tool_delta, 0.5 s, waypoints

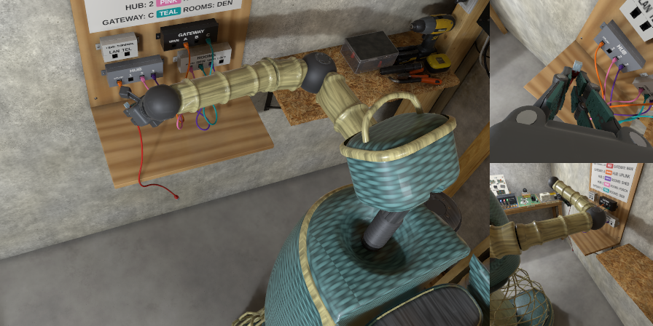R -165 1133 911, -36 80 47, 65 -15 75, 12. Base. Camera 2260, 10 82 56, 99 -12 0

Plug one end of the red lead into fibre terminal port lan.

R614568549486484541488 B500500500
